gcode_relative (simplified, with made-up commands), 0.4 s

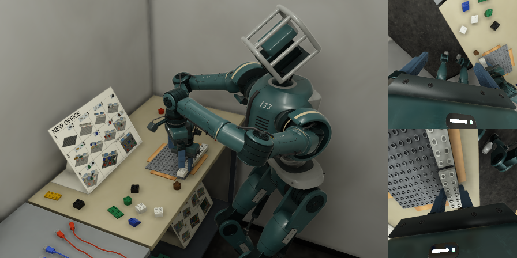R 357 -144 38, 0 0 -100, -72 69 0, 31. L 468 111 297, 0 0 -100, 0 -100 0, 110. Base. Camera 780 1214 1103, -27 -81 -52, -95 32 1

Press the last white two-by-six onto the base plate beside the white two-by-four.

T1 G91 G1 X-0.6 Y-0.2 Z-2.2 A-0.2 B0.0 C0.1 S0.0
